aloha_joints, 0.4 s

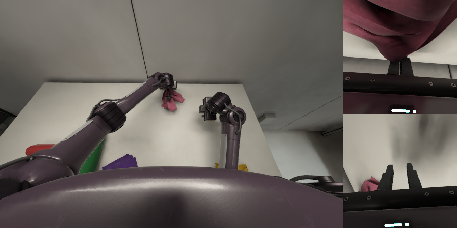R joints -1 -8 7 117 -53 -96 -47, 476 -182 958, 37 0 -93, -93 -1 -37, 26. L joints 56 2 -60 41 -28 -47 -101, 728 21 897, 58 0 -82, 0 100 0, 2. Torso joints 819. Base. Head 0 58. Camera 123 0 1515, 53 0 -85, 0 -100 0
[0.984, 0.030, -1.046, 0.718, -0.494, -0.821, -1.759, 0.02, -0.013, -0.142, 0.123, 2.044, -0.920, -1.673, -0.829, 0.23, 0.819, 0.000, 0.000, 0.000, 0.000, 1.013]

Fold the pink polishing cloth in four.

[0.976, 0.050, -1.042, 0.761, -0.510, -0.840, -1.745, 0.03, -0.013, -0.143, 0.123, 2.046, -0.920, -1.674, -0.829, 0.23, 0.818, 0.000, 0.000, 0.000, 0.000, 1.012]
